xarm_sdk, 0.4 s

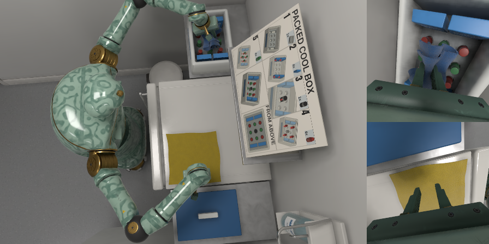R 525 -305 90, 0 0 -100, -100 -4 0, 35. L 643 359 130, 40 1 -92, -92 -4 -40, 17. Base. Camera 470 -306 1277, 1 21 -98, 100 -5 0
right.set_servo_cartesian([525.1, -305.3, 90.0, -179.8, 0.0, -87.8])
right.set_gripper_position(269)
left.set_servo_cartesian([643.1, 358.5, 130.4, -156.5, -0.2, -87.7])
left.set_gripper_position(132)
base.move(0.0, 0.0, 0.0)

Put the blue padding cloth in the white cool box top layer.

right.set_servo_cartesian([525.0, -305.6, 90.1, -179.8, 0.0, -87.8])
left.set_servo_cartesian([648.0, 357.9, 129.5, -156.0, 0.2, -87.7])
left.set_gripper_position(70)
